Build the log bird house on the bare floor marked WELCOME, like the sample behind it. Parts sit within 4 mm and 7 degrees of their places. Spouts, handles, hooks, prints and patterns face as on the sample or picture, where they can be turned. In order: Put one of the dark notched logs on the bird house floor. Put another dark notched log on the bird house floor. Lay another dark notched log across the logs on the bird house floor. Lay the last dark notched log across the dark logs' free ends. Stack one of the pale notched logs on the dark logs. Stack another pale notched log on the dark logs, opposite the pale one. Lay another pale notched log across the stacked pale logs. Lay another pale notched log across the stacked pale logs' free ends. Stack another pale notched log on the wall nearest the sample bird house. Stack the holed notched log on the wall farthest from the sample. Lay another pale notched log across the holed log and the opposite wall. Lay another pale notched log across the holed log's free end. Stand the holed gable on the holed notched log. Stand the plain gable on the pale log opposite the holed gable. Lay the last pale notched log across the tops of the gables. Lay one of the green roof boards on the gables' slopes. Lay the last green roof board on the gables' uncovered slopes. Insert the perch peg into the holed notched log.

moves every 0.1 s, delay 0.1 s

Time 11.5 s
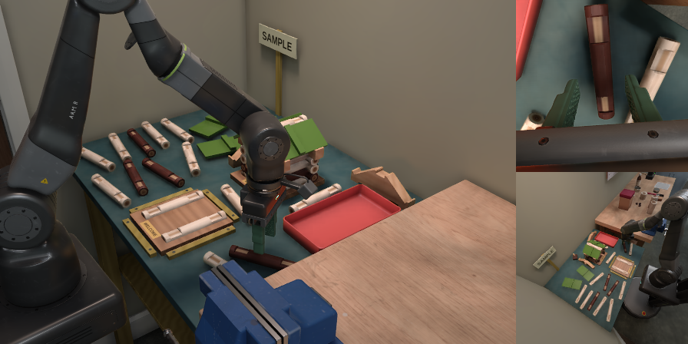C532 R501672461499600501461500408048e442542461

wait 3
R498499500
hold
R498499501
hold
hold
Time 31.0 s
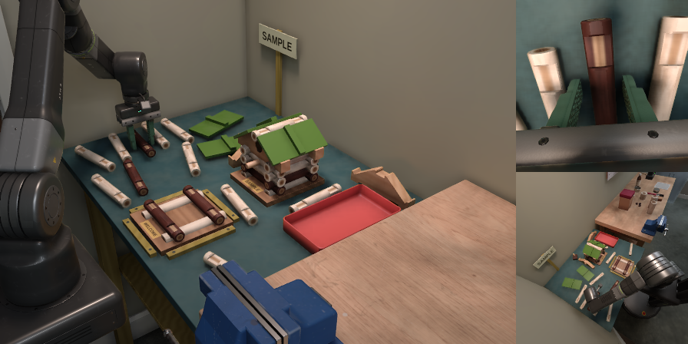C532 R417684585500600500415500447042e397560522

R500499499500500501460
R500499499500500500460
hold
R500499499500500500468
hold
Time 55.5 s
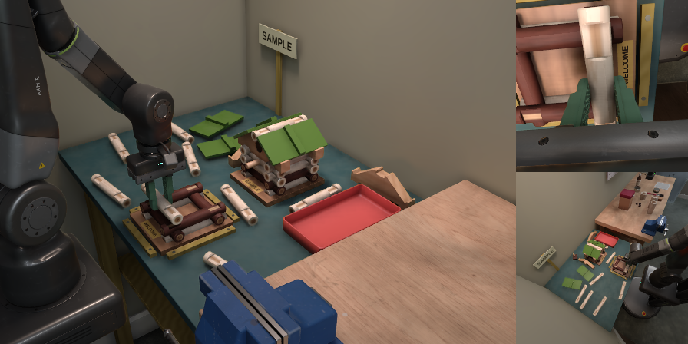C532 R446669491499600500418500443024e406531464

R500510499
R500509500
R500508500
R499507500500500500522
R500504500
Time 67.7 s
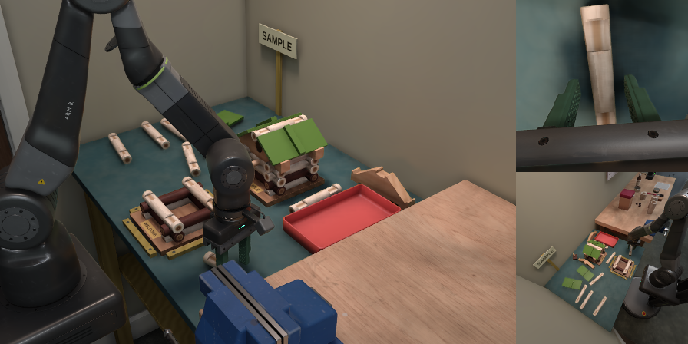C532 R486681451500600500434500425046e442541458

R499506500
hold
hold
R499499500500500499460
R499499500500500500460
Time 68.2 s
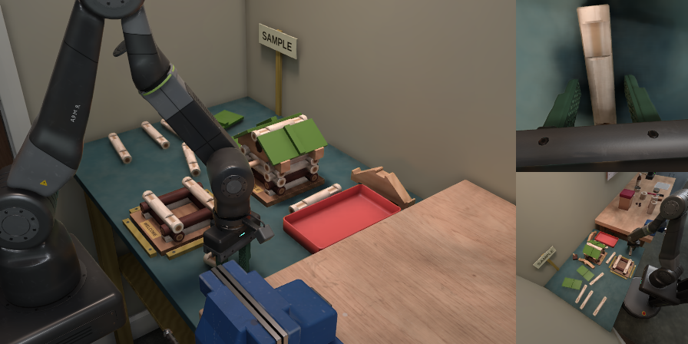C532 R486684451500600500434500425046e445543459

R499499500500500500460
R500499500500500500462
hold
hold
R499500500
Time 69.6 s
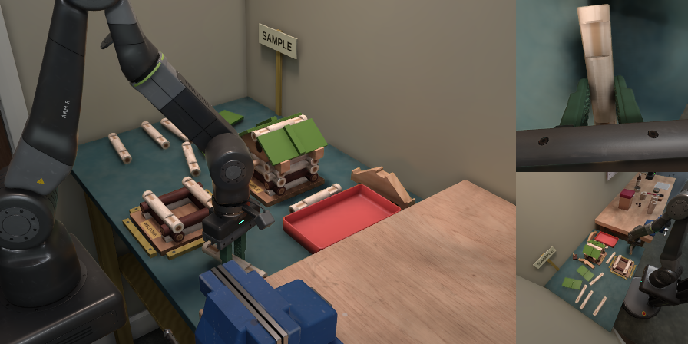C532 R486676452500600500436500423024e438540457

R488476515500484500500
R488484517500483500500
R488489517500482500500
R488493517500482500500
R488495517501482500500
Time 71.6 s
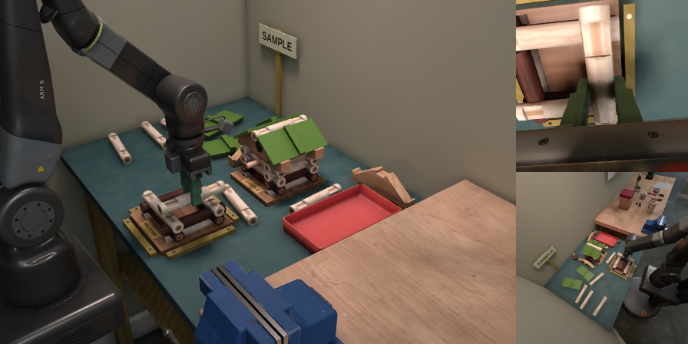C532 R463664488500600500556500417024e411532463

R500502500
hold
hold
R499505499
R499509499
R499510500
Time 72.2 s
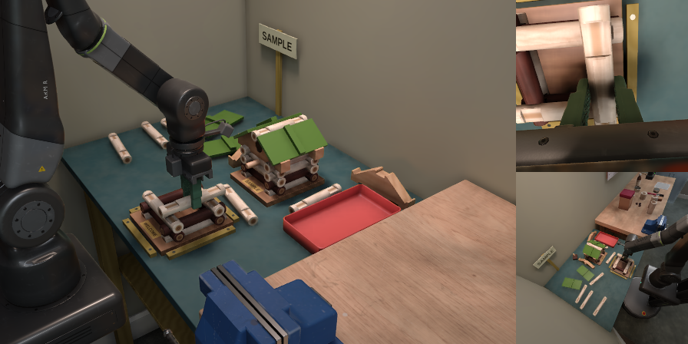C532 R463666488500600500557500418024e414533465

R500509500
R500508500
R500507500500500499522
hold
hold
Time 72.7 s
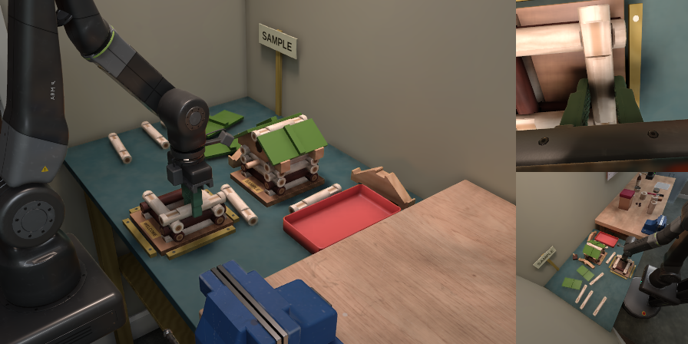C532 R463671488500600500557500418024e418534469

hold
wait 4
R500500499
hold
hold
hold
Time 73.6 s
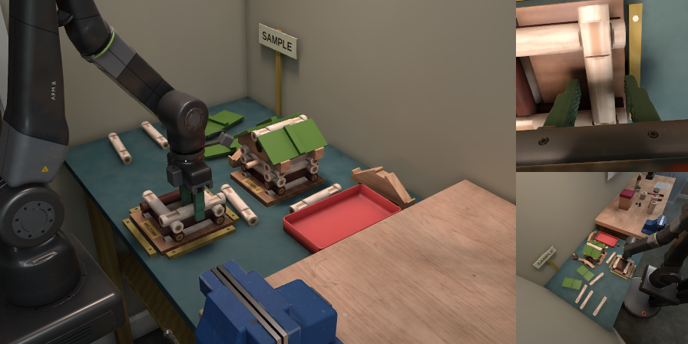C532 R463672488500600500557500418046e418534469

R499492500
R498483501500499500500
R494475507501496500500
R489472515500493500500
R481481526500488500500
R474494536500484500500
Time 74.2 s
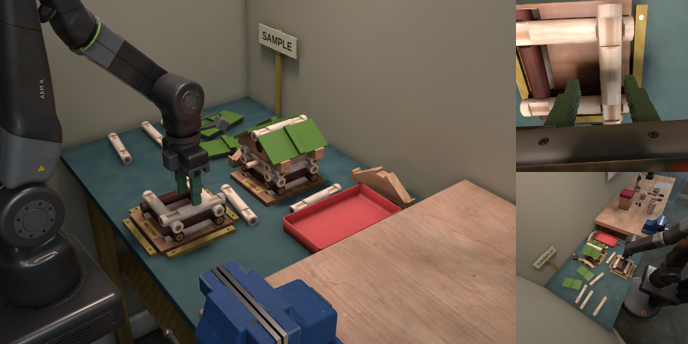C532 R461662491501600500561500421046e409532463

R472501540500482500500
R472504540500481501500
R472504540500481501500
R471504540501482500500
R471504540501482500500
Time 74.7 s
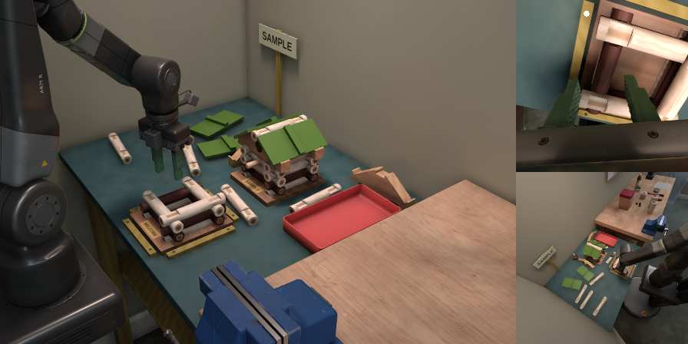C532 R447661512500600499584499446046e405532470

R472505540500481501500
R472505541500481501500
R472505540501482501500
R472504539501482500500
R472504539501482500500
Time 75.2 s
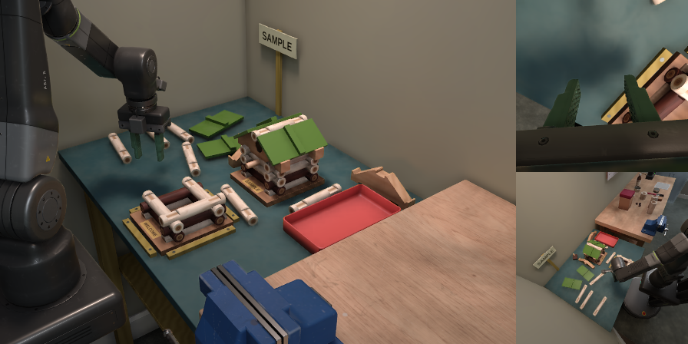C532 R432664535500600500598500478046e402535482

R472504540501482501500
R472504540500481501500
R472504539500481500500
R472503538501482500500
R472503539501482500500
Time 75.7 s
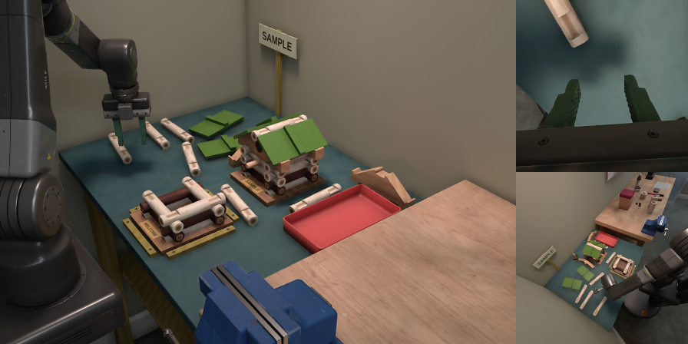C532 R415666560500600500599500517046e395542499

R473504538500482500500
R476506534500484501500
R480509528501487501500
R488512517501492500500
R495512506
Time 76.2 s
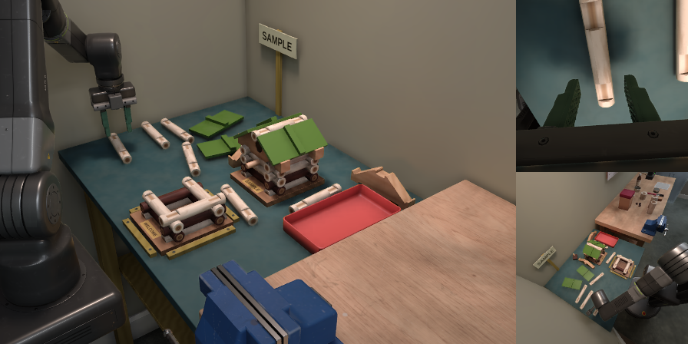C532 R403670578500600500590500543046e390549510

R499507501501499500500
R500502499
hold
hold
hold
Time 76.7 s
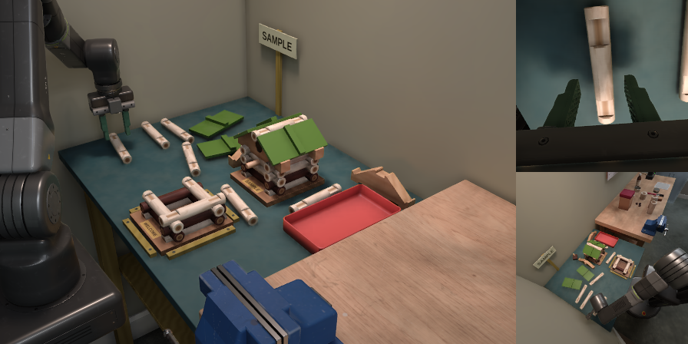C532 R402673580500600501589499546046e389551513

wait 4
R501505498
R501512498500500501500
R501518499
R500519500
R500516499
R500511499
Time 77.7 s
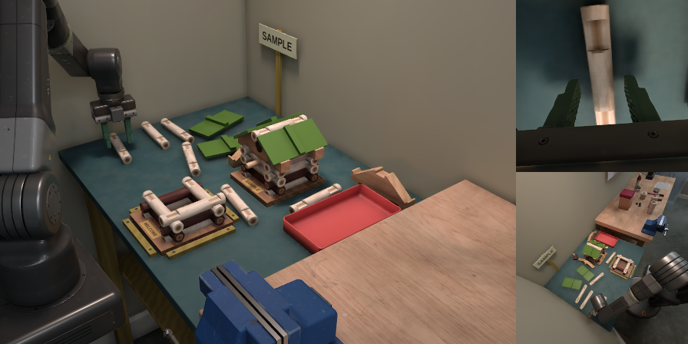C532 R402681580500600500589500546046e389555517

R500506499
hold
R500499498
R500499498500500500460
R500499499500500500460
R500499499500500500460
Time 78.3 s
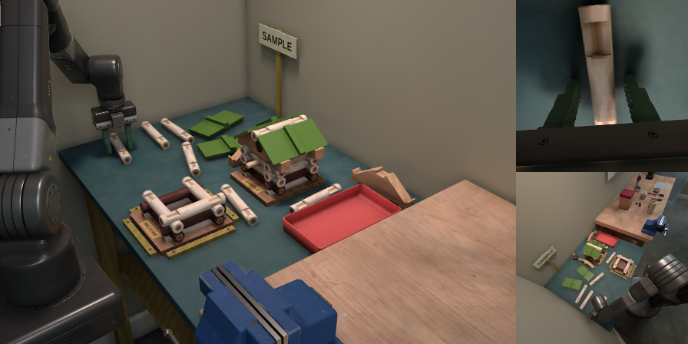C532 R402684580500600500589500546046e389556519

hold
R501499499500500500460
hold
hold
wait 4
R500491498
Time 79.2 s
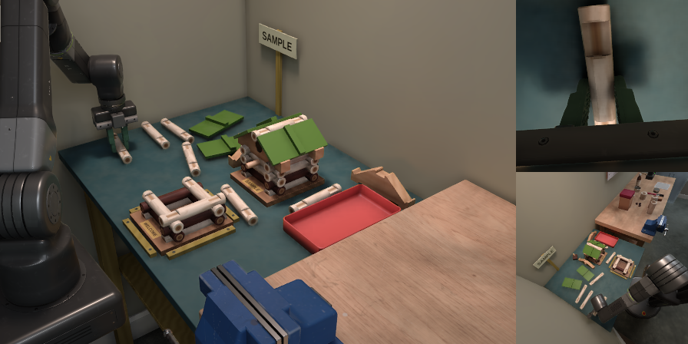C532 R402684580500600500589500546024e389556519

R502483496500502500500
R508479487500507500500
R515479478500513500500
R519483471500517500500
R521489468499518500500
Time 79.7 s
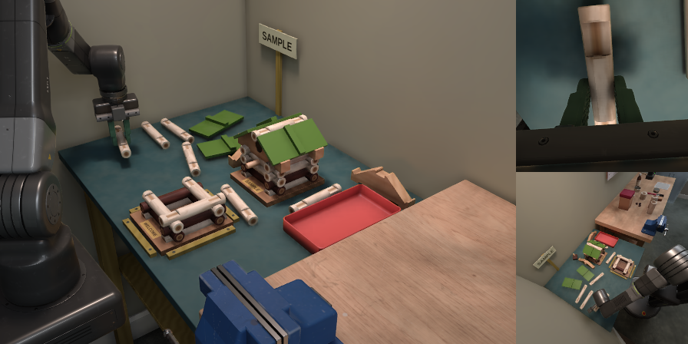C532 R407675573499600501594500533024e391550511

R522492467499518500500
R522492467500519500500
R522492467500519499500
R523492467500519499500
R522492468500519500500
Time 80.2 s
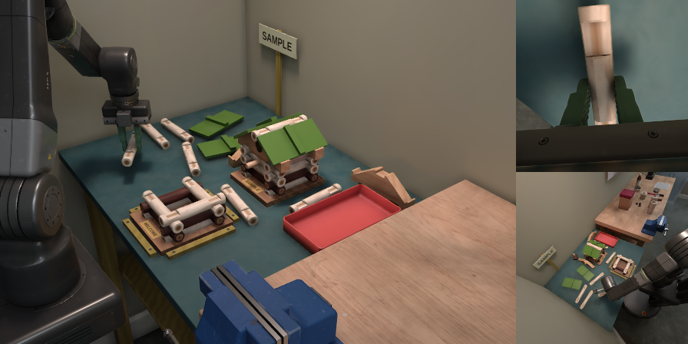C532 R418671555500600500600500498024e397543499

R522492467500519500500
R522492467499519500500
R522492467499519500500
R522492467500519500500
R522492467500519500500
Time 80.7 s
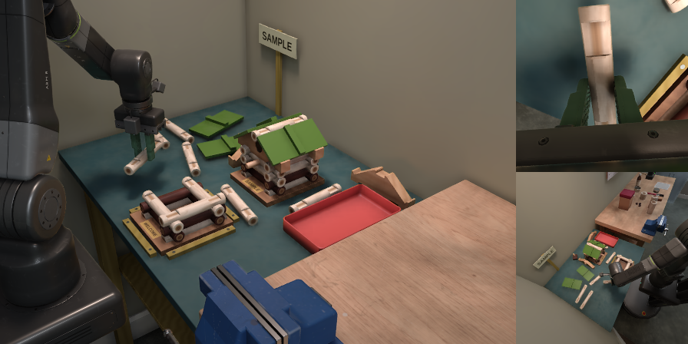C532 R430667537499600500592501462024e401537487

R523492467499519499500
R523492467499518499500
R522492467500518500500
R521493468500519500500
R521495469500519500500
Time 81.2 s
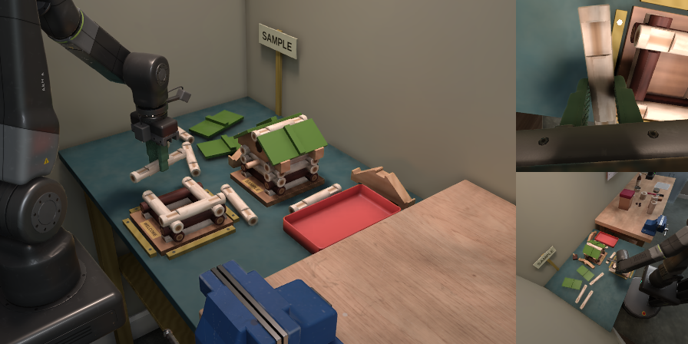C532 R442662519499600500573501432024e404533474

R520498471499517499500
R513506481499511499500
R505511492
R501509497500501500500
R500503499
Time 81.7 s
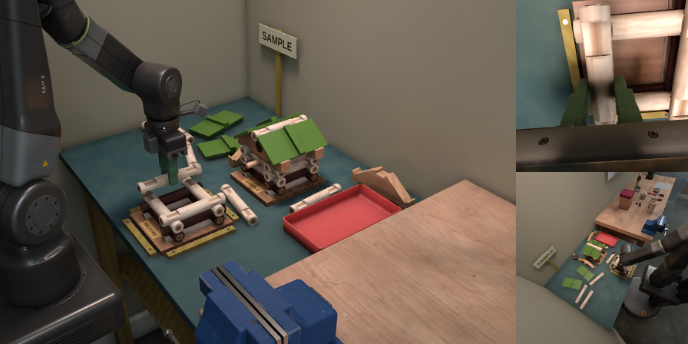C532 R449665508500600500557500418024e407533470

hold
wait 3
R500500501
hold
hold
hold
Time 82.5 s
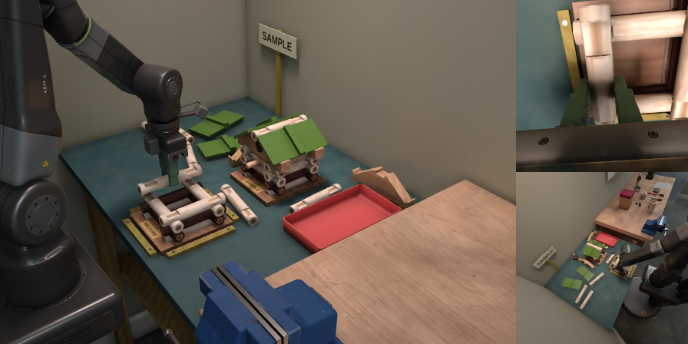C532 R449665509500600500557500418024e407533471

R499504499
R499509499
R500511499
R500510499
R500508499
R499506499500500500522
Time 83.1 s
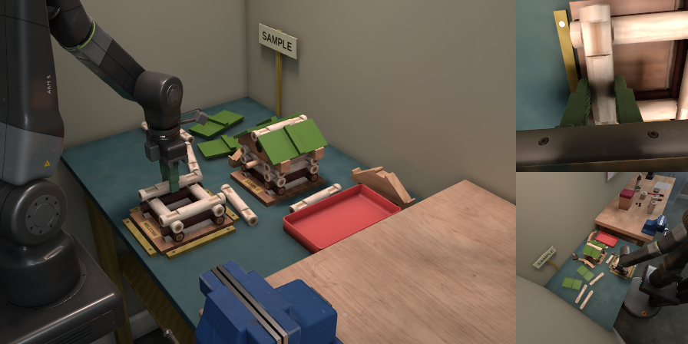C532 R449669508500600500557500418024e409534475

R499504500
R500501500
hold
hold
hold
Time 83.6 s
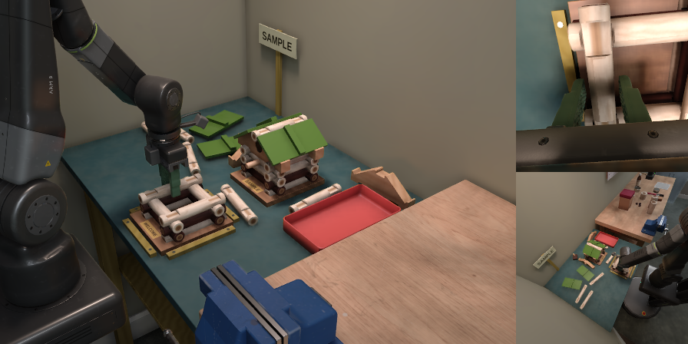C532 R449671508500600500557500418046e410535476

hold
hold
R500492499
R499483501500499500496
R498475508500496500500
R497473517500492500500
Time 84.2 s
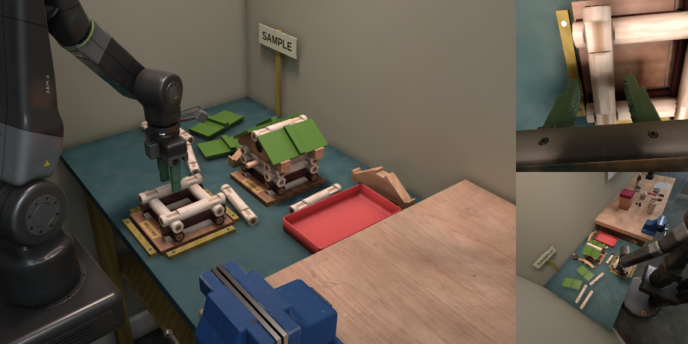C532 R448666509500600500558500419046e409534473

R496482527500487500500
R496494534500483500500
R496501538500481500500
R495503538500481500500
R495503537500482500500
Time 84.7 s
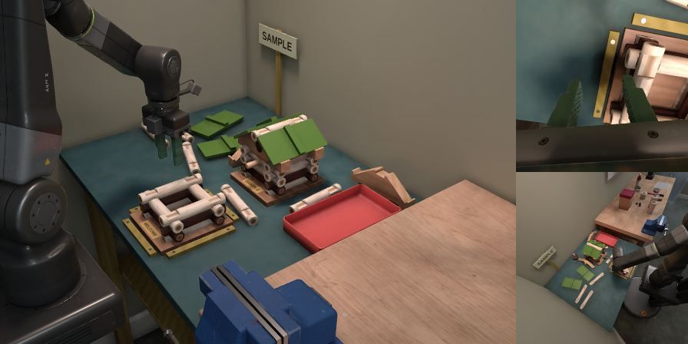C532 R447661526500600500579500438042e406534476

R495503537501482500500
R495504537501482500500
R495504537500482500500
R495503537500482500500
R495503537501482501500
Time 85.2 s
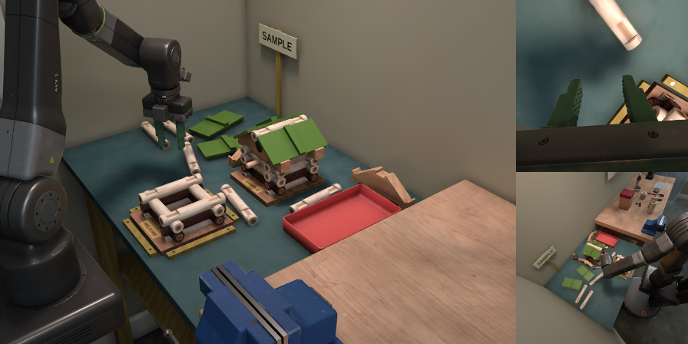C532 R445663547500600499595499469042e408539490

R495503536501482501500
R495503536501481500500
R495503536500481500500
R495503537500482500500
R495503537501482500500
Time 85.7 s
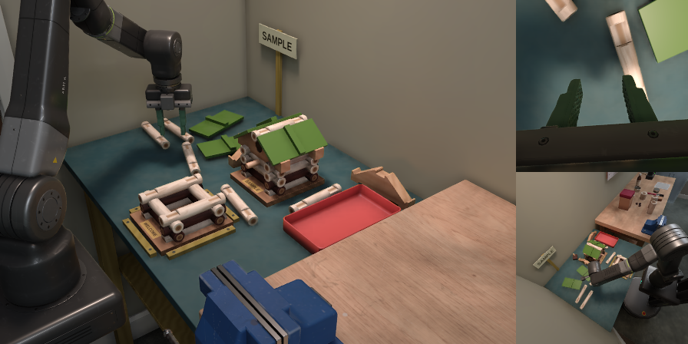C532 R443665568500600499600500505042e409547504

R495503536501482500500
R495503536501482500500
R495503536501482500500
R495503536501482500500
R495503535500482500500
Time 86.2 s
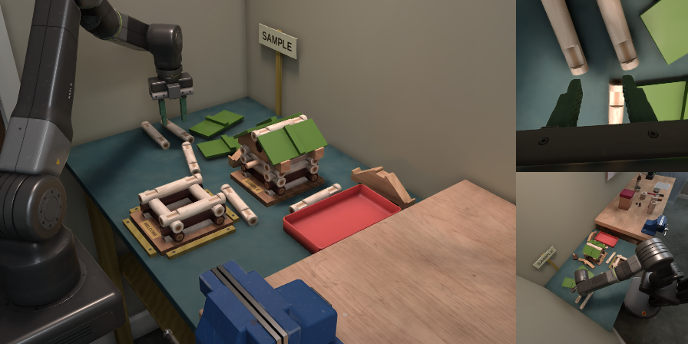C532 R440667589500600500592500539042e409556517

R496506533500483500500
R496509530501485500500
R497512519501490500500
R499512507
R500507501501499500500
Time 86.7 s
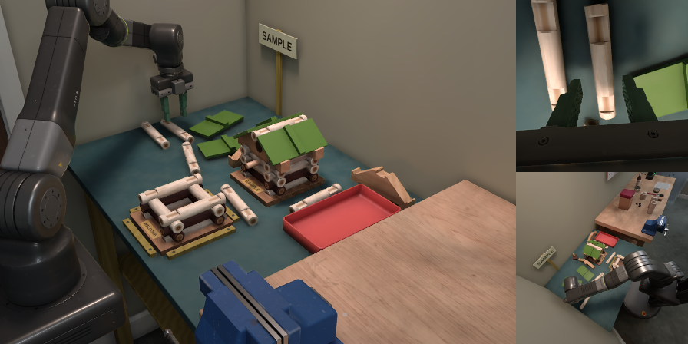C532 R439673605500600500579500561042e408569529

hold
R500499498500500500500
hold
R500500499
R500505499
R500512498
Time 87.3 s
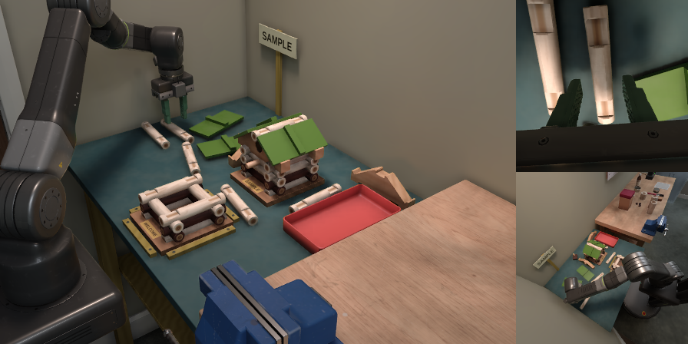C532 R439674605500600500579500561042e409569530

R500517498
R500518499
R499516499
R499511499
R500505498
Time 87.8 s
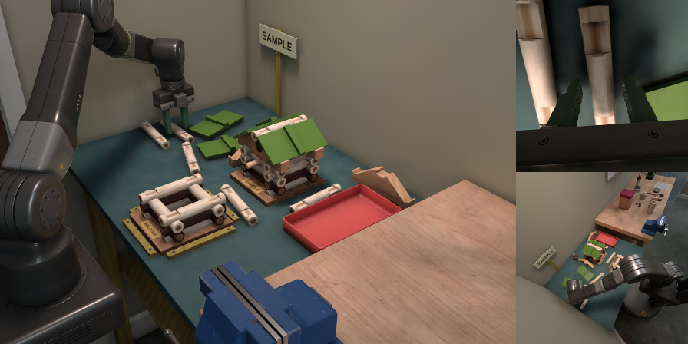C532 R439683605500600500579500561042e409573533

hold
R500499499
R500499499500500500460
R500499499500500500460
R500499499500500500460
hold
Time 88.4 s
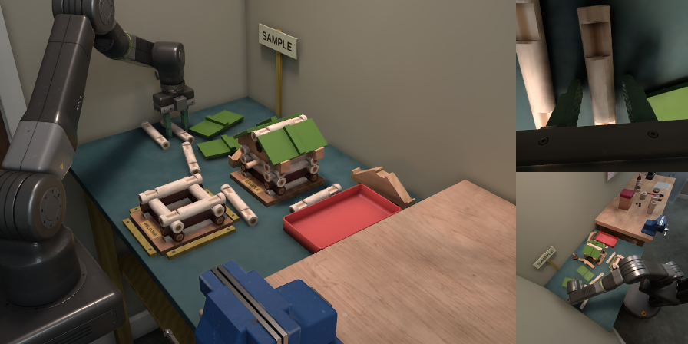C532 R439684605500600500579500561042e409574533

R500499499500500500468
hold
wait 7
R499498498
hold
hold
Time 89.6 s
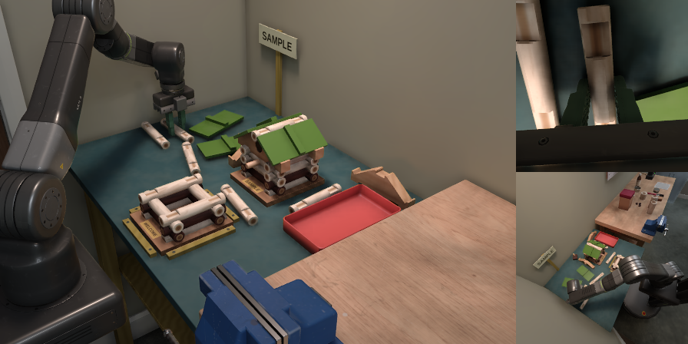C532 R439684604500600500579501561024e409574533

R500499498
hold
R500498498
R500491498
R501484496
R504479486
R508477473
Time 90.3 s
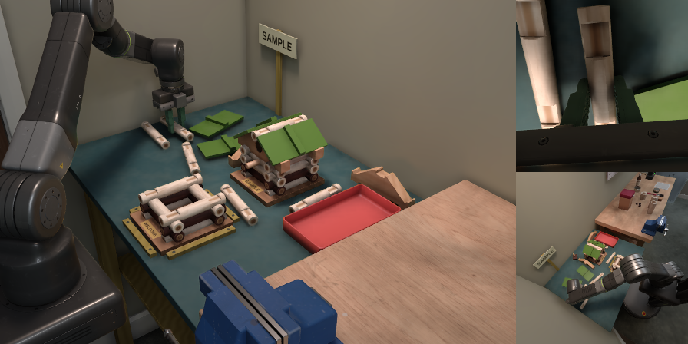C532 R439681604500600500579500561024e409572532

R511479461500501500500
R514484454
R515487451500501500500
R515488451
R514487451
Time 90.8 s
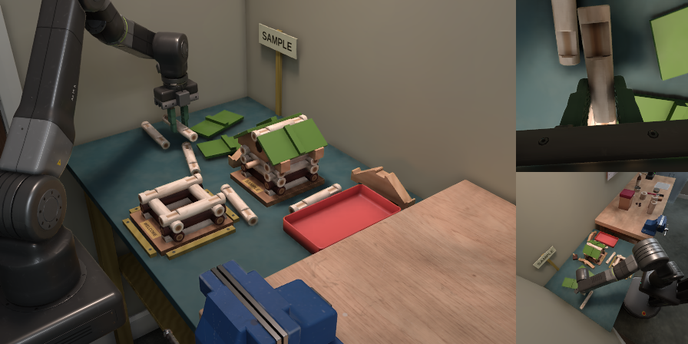C532 R446671580500600500580500560024e412554513

R515487450500501500500
R515487450
R514488451
R514488451499501499500
R515487450
